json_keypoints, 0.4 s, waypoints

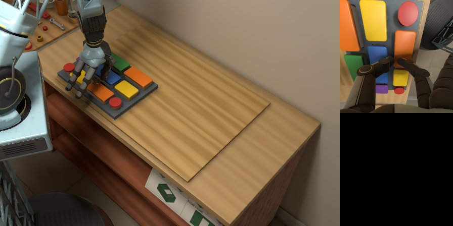R 364 343 101, 0 0 -100, -86 -51 1, 5, tips 0 -17 176, 30 128 154, 0 11 178, -30 127 155. Base. Camera 280 -861 1243, 20 63 -75, 96 -28 2
{"arm": {"points": [364.2, 343.7, 221.4, 374.3, 349.8, 101.3, 352.9, 337.1, 101.4], "thumb": [0.0, -16.9, 175.6], "index": [30.3, 127.6, 154.3], "middle": [0.0, 11.2, 178.2], "ring": [-30.3, 127.1, 154.7]}, "base": [0.0, 0.0, 0.000]}

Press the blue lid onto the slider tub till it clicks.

{"arm": {"points": [389.4, 407.9, 211.8, 399.1, 414.2, 91.7, 377.6, 401.4, 91.9], "thumb": [0.0, -17.0, 175.8], "index": [30.3, 128.2, 153.6], "ring": [-30.3, 128.2, 153.6]}, "base": [0.1, 0.0, 0.000]}
